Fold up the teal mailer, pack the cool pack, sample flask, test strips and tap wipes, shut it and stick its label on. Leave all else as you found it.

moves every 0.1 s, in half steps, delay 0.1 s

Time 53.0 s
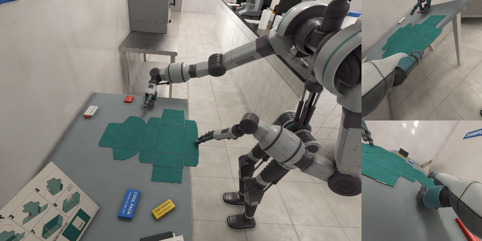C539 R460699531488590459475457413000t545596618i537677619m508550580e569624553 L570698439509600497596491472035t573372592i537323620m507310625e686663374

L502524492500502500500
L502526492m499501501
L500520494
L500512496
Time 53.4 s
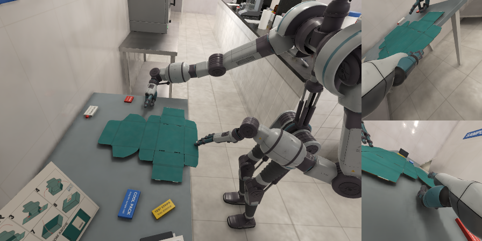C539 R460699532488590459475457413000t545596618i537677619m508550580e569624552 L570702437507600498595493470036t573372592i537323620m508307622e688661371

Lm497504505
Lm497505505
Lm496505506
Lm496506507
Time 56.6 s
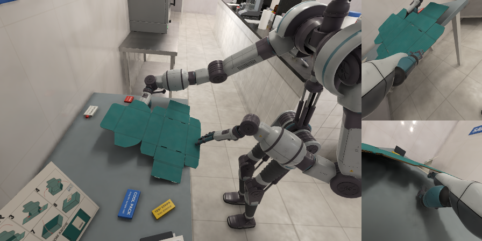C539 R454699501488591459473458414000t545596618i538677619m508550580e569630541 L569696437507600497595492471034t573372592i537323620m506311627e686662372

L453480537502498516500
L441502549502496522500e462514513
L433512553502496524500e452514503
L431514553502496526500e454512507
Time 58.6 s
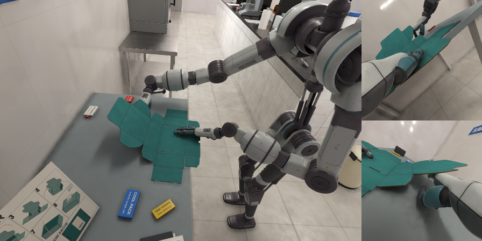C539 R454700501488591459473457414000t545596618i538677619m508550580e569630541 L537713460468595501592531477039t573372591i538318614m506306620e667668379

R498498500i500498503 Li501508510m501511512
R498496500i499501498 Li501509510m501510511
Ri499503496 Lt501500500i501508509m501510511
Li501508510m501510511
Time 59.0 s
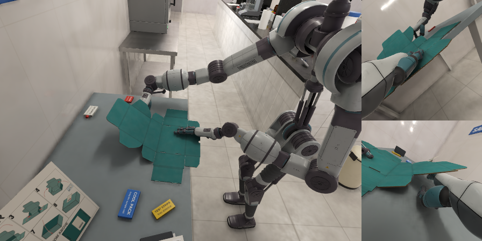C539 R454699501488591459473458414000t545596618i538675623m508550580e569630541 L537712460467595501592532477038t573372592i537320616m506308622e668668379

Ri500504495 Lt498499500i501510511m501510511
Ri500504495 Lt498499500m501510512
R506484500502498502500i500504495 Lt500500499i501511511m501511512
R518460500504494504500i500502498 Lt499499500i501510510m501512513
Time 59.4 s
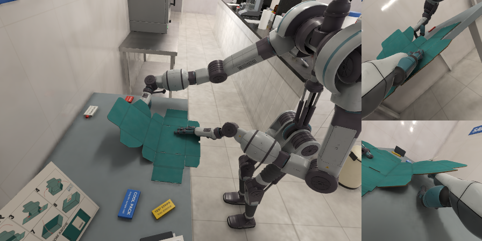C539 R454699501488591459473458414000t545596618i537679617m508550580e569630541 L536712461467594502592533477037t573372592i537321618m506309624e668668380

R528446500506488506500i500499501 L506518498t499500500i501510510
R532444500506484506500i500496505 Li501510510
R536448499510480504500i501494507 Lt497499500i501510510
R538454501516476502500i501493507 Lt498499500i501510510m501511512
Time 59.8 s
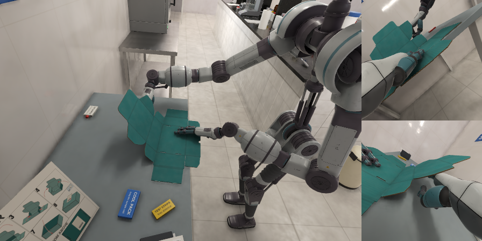C539 R460689501488592463482461410000t545596618i537677619m508550580e575633548 L537712461466594502592533477036t574373592i538323619m506310625e668668380

R538464501520474500500i502496504
R538472501524472496500i502500499 Lt501501500i501510510
R534476501528474496500i503506493 Lt501500500i501510511m501510510
R530480502532480496500i502510488 Lt500499500
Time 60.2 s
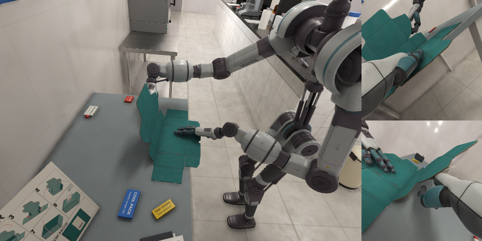C539 R468682502494597476499476403000t545596618i538673624m508550580e577630555 L537712461466594502591533477035t573372592i538323619m506310626e668668380

R528484500534484493500i501509489 Li501509510
R526486498538488493500i499505493 Lt501500500m501511511
R526486496538490497500i499500501 Lt494498500
R532490494538494499500i500495507 Lt492497501
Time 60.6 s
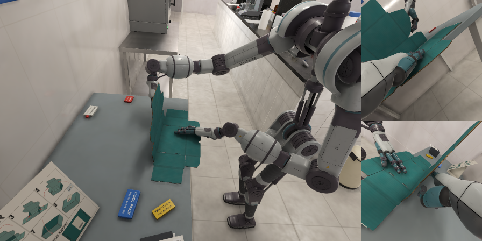C539 R474679502499600501509501400000t545596618i537683612m508550580e575626558 L537712461466594502591533477036t576373591i538323620m506310626e668668380

R534490493540498501500i502493509e498484522 Lt495498500i501509509
R536490493540502503500i504488514 Lt493498500
R538490491538504503500i507488513 Lt499500500
R544490489538506501500i509490509 Lt503501500
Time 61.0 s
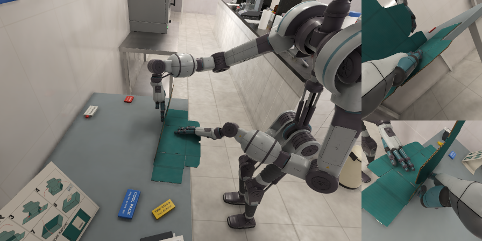C539 R482677502497596528508528404000t545596618i536674623m508550580e574623562 L537712461466594502591533477033t569371592i538323620m506310626e668668380

R546494489536508501500i509498501 Lt502500500m501511510
R544504489532508502500i507506493 Lt502500500
R536510489526506500500i503509489
R528512490520504498500i498510488 Lt502501500m501511511
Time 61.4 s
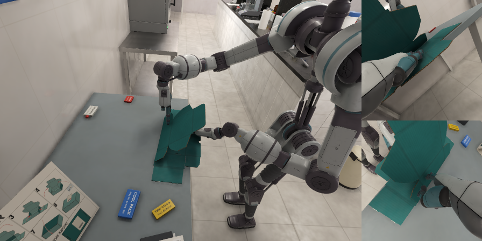C539 R491676501498587550500550413000t545596618i541672625m508550580e575622564 L537712461466594502591533477034t572372592i538323620m506311626e668668380

R520516492514502498500i497511486 Lt501500500m502510510
R512514494510498498500i499509489 Lt499500500i501508508
Ri507504495
Ri514497505 Lt497499500m502510511
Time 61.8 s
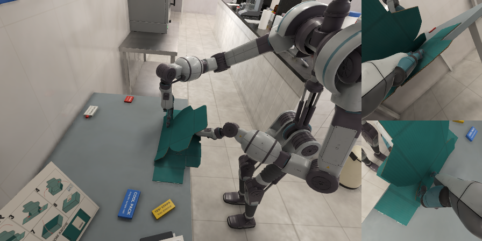C539 R494677501501583555497555417001t545596618i530684610m508550580e575623563 L537712461466594502591534477035t575373592i537323620m506311626e669668380

Ri513490513 Lt498499500
Ri512487516 Lm502511511
Ri512487515 Lt502501500i501508508m502510511
Ri512487514 Lt500500501
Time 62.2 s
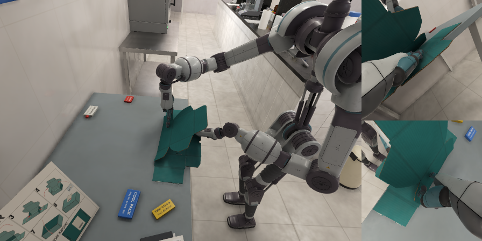C539 R494676499501584555496555416000t545596618i533681616m508550580e575623563 L537712460466594502591534477034t573372592i538323620m507311626e669668380

Ri512489512 Lt499500500m501510510
Ri512490510 Lm501509509
Ri513493507 Lt497499500i500507508
Ri513497502 Lt493497500i500507507
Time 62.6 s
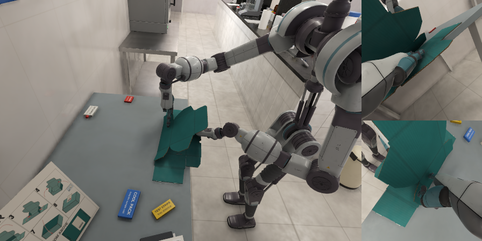C539 R494676499501584554495554416000t545596618i535678619m508550580e575623563 L537712461465594502591534477035t575373592i538323620m507311627e669668380

Ri514498500 Lt497499500m500509509
Ri514499498 Lt501500500
R504510502i513497502
Ri513493506
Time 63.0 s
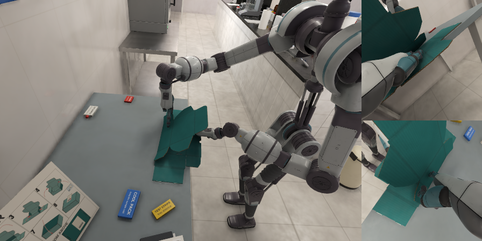C539 R494676500501584554495554416000t545596618i537680615m508550580e575623563 L537712461465594502591534477034t572372592i538323620m506311626e669668380

Ri512490511 Li500507508
Ri512491510 Lm501508509
Ri512493508 Lt501500500i500507507
Ri512492509 Li500507507
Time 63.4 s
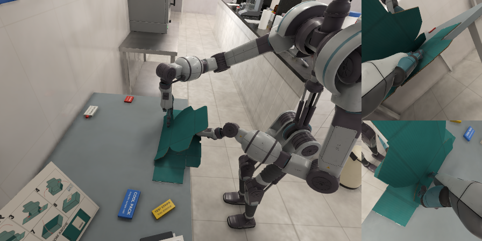C539 R494676500501584554495554416000t545596618i537679618m508550580e575623563 L537712461466594502591534477035t573372592i538323620m506311626e669668380

Ri512490510 Lt501500500m501508508
Ri512490509 Lt501500500
Ri513496503
Ri512498501
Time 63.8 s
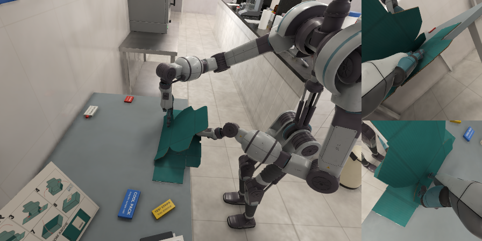C539 R494676499501584554495554416000t545596618i538678619m508550580e575623563 L537712461466594502591534477035t575373592i538323619m506311626e669668380

Ri512498501 Lt498499500
Ri512499499 Li500506507
Ri512499499 Lt498499500
Ri512497501 Lt501500500
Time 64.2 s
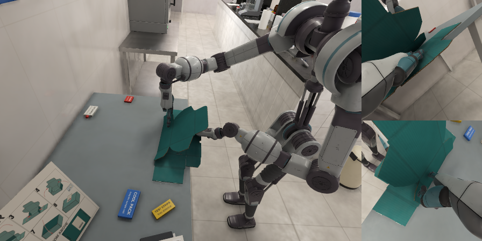C539 R494676500501584555495554416000t545596618i538680616m508550580e575623563 L537712461466594502591534477035t574372592i537323619m506311626e669668380

Ri511494505 Lm501508508
Ri511491509
Lt499499500
Ri511494507 Lt498499500
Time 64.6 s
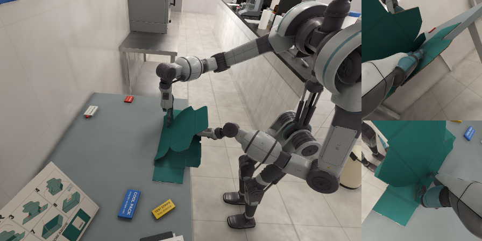C539 R494676500501584554495554416000t545596618i538679617m508550580e575623563 L537712461466594502591534477036t575373592i537323619m506311626e669668379

Ri511494507 Lt499500500
hold
Ri510492508
R494506506500486496500i510491509 Lt499499500
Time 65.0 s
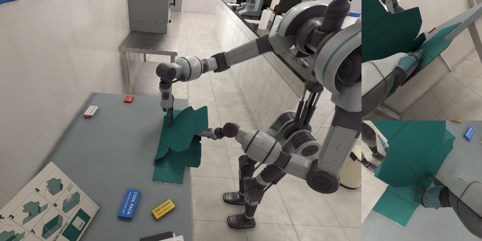C539 R494676500501584554495554416000t545596618i538679618m508550580e575623563 L537712461466594502591534477035t574373592i537323619m506311626e669668379

R476500512488482496500
R460498517480480496500i509493506
R454500517474482496500i503499499 Li501507507m501507508
R454506513470486496500i493506493
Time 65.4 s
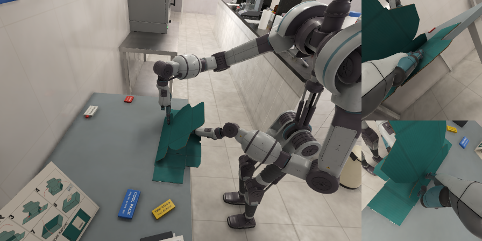C539 R489676501498590544502544410000t545596618i546671626m508550580e575623564 L537712461466594502591534477035t573372592i537323619m506311626e669668379

R456514509470490494500i488510489 L500520498496500486500
R458522507470492492500i488512486
R460526505472494492500i487508489
R468520504480496494500i497500500
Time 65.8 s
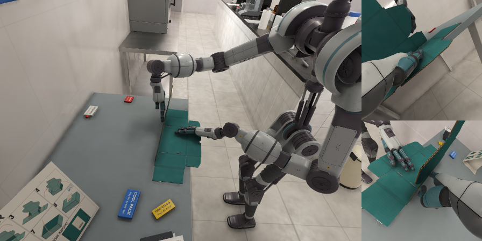C539 R480678502500597523510523403001t545596618i533684611m508550580e573622561 L537712461466594502591534477034t573372592i538323620m506311626e669668379

R476512502i505495507
R482506502i511497504
R486506502i507501499 Li500506506
R486504500
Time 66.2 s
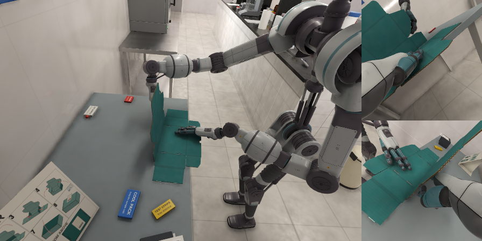C539 R475680502501599517511517402000t545596618i536678619m508550580e570622558 L537712461466594502591534477034t573372592i538323620m506311626e669668379

R486504500i502505493
R484504500i500501498 Li501506507
R484504500i500499501
R478504518i499500500
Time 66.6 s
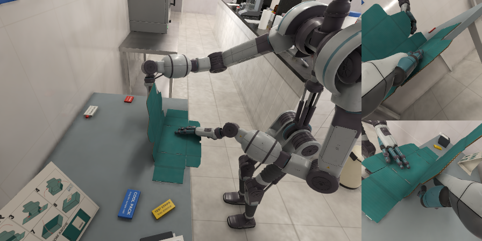C539 R472680502501599517511517402000t545596618i538680617m508550580e568621556 L537712461466594502591534477035t573372592i538323619m506311626e669668379

R469506548i500502497 Lm502507507
R471502570 Li500506507
R481496580
R491494582
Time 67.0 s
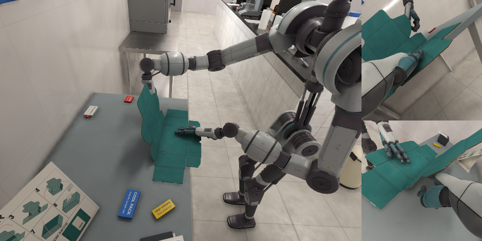C539 R467680512501599517511517402000t545596618i537678619m508550580e566618555 L537712461466594502591534477035t573372592i538323620m506311626e669668379

R495492582 L500520498i500505506m501506507
R497494582 Li501505505
R495492582 Li500506507
R495496560 Li500506506
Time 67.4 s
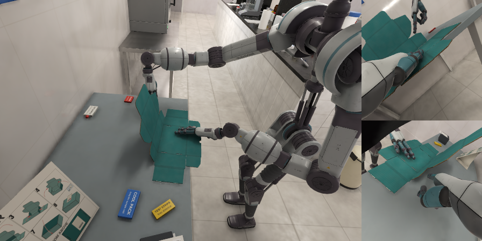C539 R467677530501599517511517402000t545596618i537678619m508550580e567615561 L537712461466594502591534477035t573372592i538322619m506310625e669668379

R496498530 Li501505505m501507508
Li501504504
Li501506506
hold
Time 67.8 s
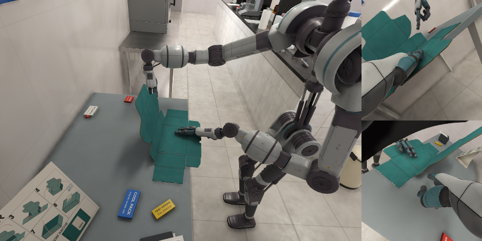C539 R466677535501599517511517402000t545596618i537678619m508550580e567613564 L537712461466594502591534477036t573372592i538322618m506310625e669668379

R498504500 Li500507507m501507507
hold
R498508500 Li500506507m501507508
R498508500 Li500507508m501508508
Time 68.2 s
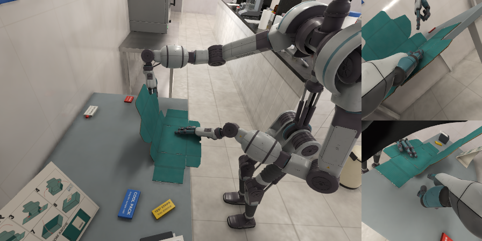C539 R466677535501598517511517402000t545596618i537678619m508550580e567613564 L537712461466594502591534477035t573372592i538323619m506310625e669668379

hold
hold
hold
R530504506494514500500e543516539 L516482488494506484500m501508509
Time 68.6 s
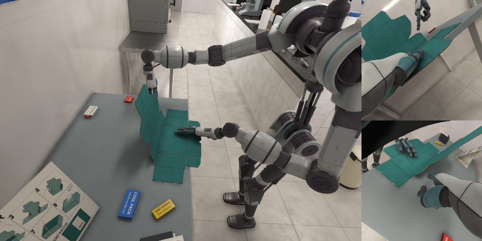C539 R466677535501598517511517402000t545596618i537678619m508550580e567613563 L537712461466594502591534477035t573372592i537323619m506311625e669668379

R562504511488528502500e587534573 L526448476494512482500
R584504517486536504500e615540584 L515436456492522480500m501506507
R584498513484536504500e617534576 L499438442490528478500i500497497m500498498
R584500507484538504500e619528568 L485446432490530476500i500494494m499494493
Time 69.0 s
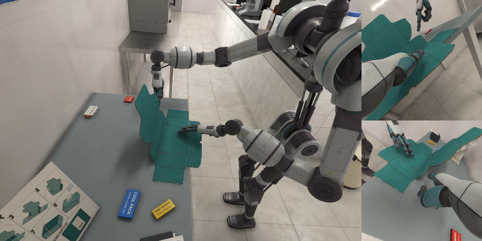C539 R478677537502599510492510401000t545596618i537678619m508550580e581618575 L540702455473596501590525466028t573372592i538329626m507318634e664666368

R582510503484538502500e621526562 L483454432490530474500i500495494m499493493
R582504503484536504500 L477448432490530476500i500497497m499496495
R584506501482536504500 L479450434490530476500
R584504497482536504500 L477448436490530478500
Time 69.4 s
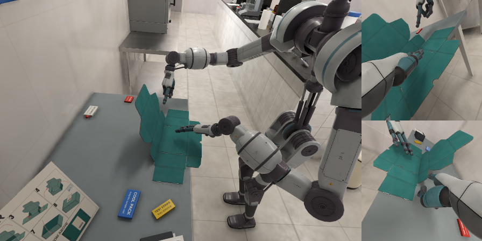C539 R495678537500600500466500406000t545596618i537678619m508550580e605623588 L537692441488599498584509446035t573372592i538323619m506311626e644658345

R582504495484536504500 L473448436490530478500
R580504491484536504500 L469448436492530478500
R580506485484536504500 L467450438492528478500
R582508477484534504500 L465450441490528478500
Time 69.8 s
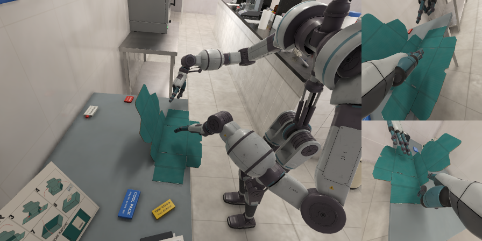C539 R511678535495599490443489418000t545596618i537678619m508550580e629623598 L532681428500600492570494429035t573372592i538322620m506311626e625646330

R588512469488532504500 L465452447490528480500
R591520455492526506500 L477466466494518486500
R593526443494520508500 L492486486
R595530437496516508500e602524476 L500500498500500496500
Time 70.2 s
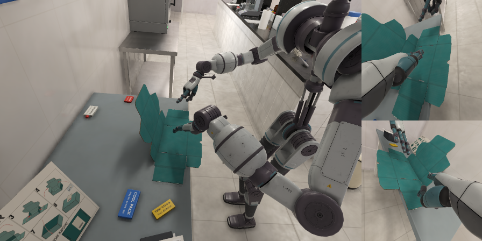C539 R528681527489598484428481433000t545596618i537678619m508550580e651620602 L527673419509599486557483420035t573372592i538323620m506311626e611636323

R593528437498516508500e607538456
R593530437498516506500e613548438
R591530435498516506500
R593534435498516506500
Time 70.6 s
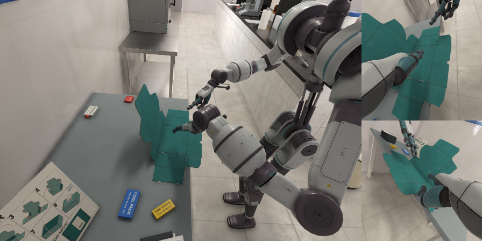C539 R547686514482597483422475443000t545596618i537678619m508550580e673627594 L527673419510599486557483420035t573372592i538322620m506311626e611636324

R589530435498516508500
R589530435498516508500
R585538433500516506500
R569552431500514506500
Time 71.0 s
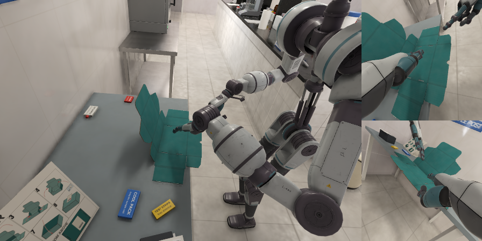C539 R566693501475595484417470453000t545596618i537678619m508550580e699636574 L527673419510598486557483420035t573372592i538323620m506311626e611636324

R549570429498510504500
R531582432498508504500e544530387
R517588432498508502500e530532394
R505588432498506502500e509536400
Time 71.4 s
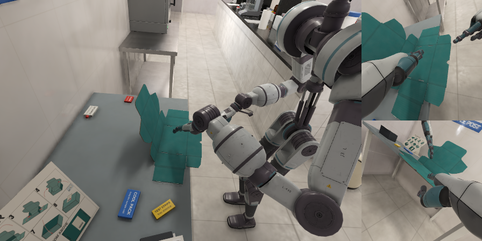C539 R575708487471594485415467459000t545596618i537678619m508550580e715641549 L527673419510598486557483420035t573372592i538322620m506311626e611636324

R485576432500506504500e487540410
R453550441e461548425
R421516455e437554443
R438502475
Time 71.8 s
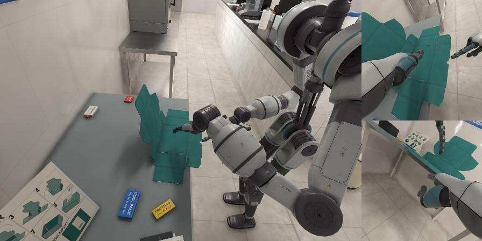C539 R568721474468594486414465463000t545596618i538678619m508550580e714650530 L527673419510598486557483420035t573372592i538323620m506311626e611636324

hold
hold
hold
hold
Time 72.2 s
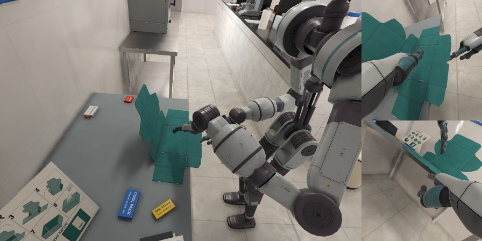C539 R563721472469594486414466463000t545596618i537678619m508550580e707654526 L527673419510598486557482420035t573372592i538323620m506311626e610636324

hold
R498498500
R500498500
L500500500
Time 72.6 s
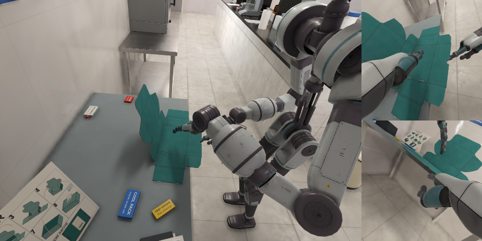C539 R563721472469594486414466463000t545596618i537678619m508550580e707654526 L527673419510598486557482420035t573372592i538323620m506311626e611637324

hold
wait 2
Lt500501501i500502502m500501502
Lt499505507i501511511m500526521
Lt496514516i502522520m501596526
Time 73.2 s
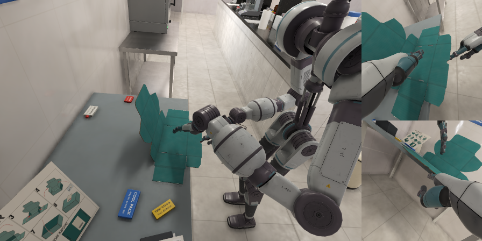C539 R563721472469594486414466463000t545596618i537678619m508550580e707654526 L527673419510598486557482420034t573372592i538323620m506311626e611637324

Lt487522520i503529522m501631479
Lt475523516i502522515m501599432
Lt478515509i501514507m501539437
Lt487509503i500511505
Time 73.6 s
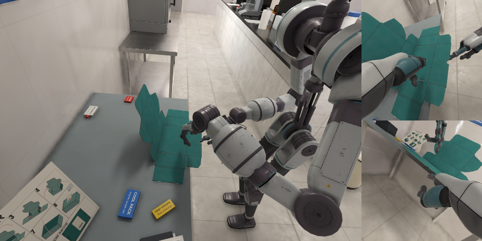C539 R563721472469594486414466463000t545596618i537678619m508550580e707654526 L527673419510598486557482420000t557394614i541353645m507446613e611637324

Lt495504500m500500492
Lt500504502m500499494
L480504516496504498500t501503501
L447512547490512494500t500502501
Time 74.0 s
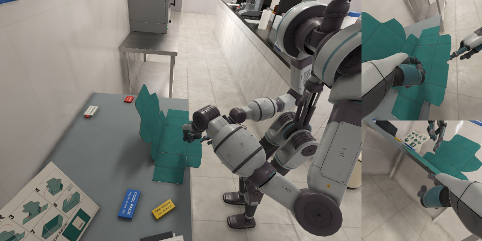C539 R563721472469594486414466463000t545596618i537678619m508550580e707654526 L527673419510598486557482420000t544402616i541363649m508450582e611637324

L419516573484518490500
R498500502 L409516583480520488500
L411518583480520490500
L417522579482520492500
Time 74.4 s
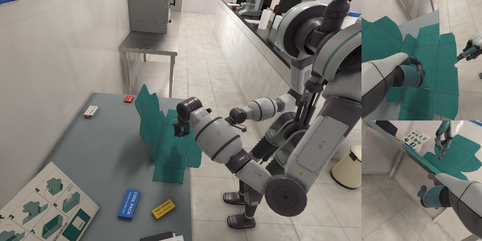C539 R563721472469594487414466463000t545596618i538678619m508550580e707654526 L513676430514596475547471417000t544404617i541364650m508450580e591638340

L439534561488514494500
L468548532494508498500
L494556506
L502548496
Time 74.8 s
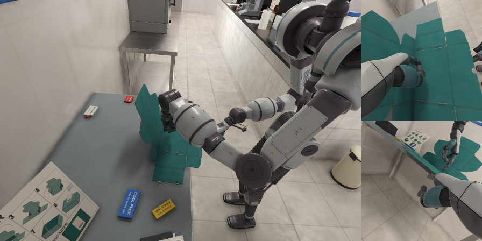C539 R563721472469594486414466463000t545596618i537678619m508550580e707654526 L500683443517592464536460416000t544404617i541364650m508450580e575636359

L502536496
L504546496
L504550494i499497499
Li499495498
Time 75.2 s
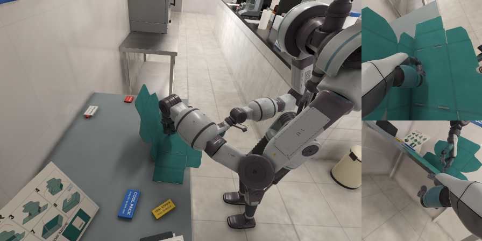C539 R564720472468594486414466463000t545596618i537678619m508550580e707654526 L500687443514594469537466414000t544404617i540368651m508450580e578638358

hold
hold
hold
R492476502500500498500 L502540494i500493498
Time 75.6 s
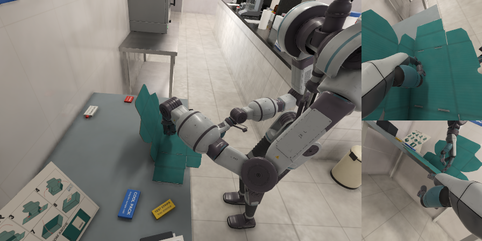C539 R564721472469594486414466462000t545596618i537678619m508550580e708654526 L500688443513596473537470412000t544404617i540370651m508450580e580639357

R494454502500500496500e504496508 Li500492498
R494438504504500492500e496498514 Li500491498
R492434504506500488500i501505493e490504506 Li500490497
R486432504506500484500i501505493 Li499489497
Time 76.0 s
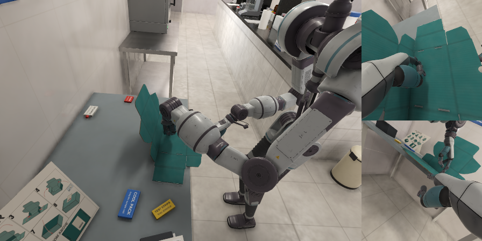C539 R565713472472595487413469462000t545596618i537677620m508550580e708654527 L500688443513596473537471412000t544404617i540370651m508450580e580639357

R480432504506500484500 Li499487496
R472434504506500486500i500505493e448520521 Li500486495
R464438505506500486500i500505493e432524533 Li500485494
R458440507506500484500i500505493e418530519 Li500485494
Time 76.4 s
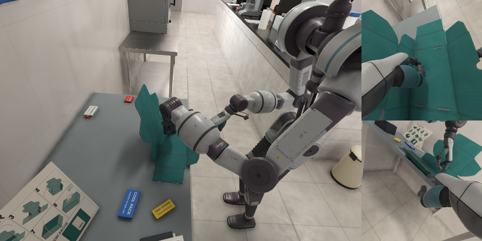C539 R564701473483598493410481461000t545596618i538676621m508550580e702657528 L500688443512596473537471412000t544404617i540368651m508450580e580639356

R454444507506500480500i499505493 Li500484494
R450448505508500478500i498505493 Li500486494
R444452505510500476500i497506493
R442460505510500476500i497506493 Li501491495
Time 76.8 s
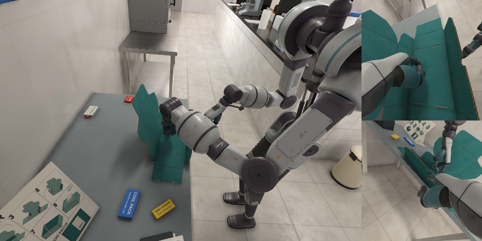C539 R557690474496600498409496460000t545596618i538674623m508550580e683663529 L500688443512595473537470412000t544404617i539360649m508450580e580639356

R440466505510502476500e364522502 Li501493496
R440476505510502474500i498505493e360510520 Li501494497
R440484507510502474500i499505493e368504512
R440494505510500476500i501505493 Li502496498
